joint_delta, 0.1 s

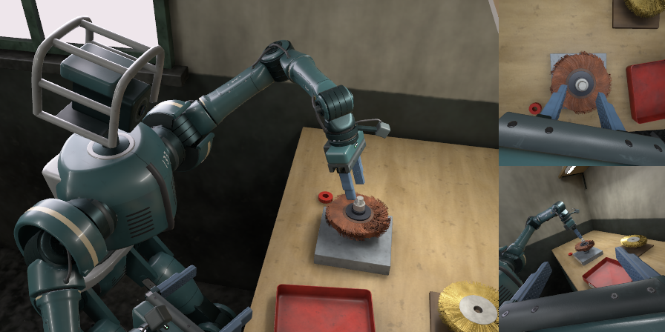R joints 45 40 13 102 -63 89 -23, 431 -253 1128, 25 97 -7, 97 -25 -6, 110. L joints 130 44 -110 95 -74 84 47, 512 220 1025, 31 -1 -95, -1 -100 0, 50. Torso joints 258. Base. Camera 737 -723 1800, -37 71 -60, 89 45 -2

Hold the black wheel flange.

L500502500501499499500500 B500500500
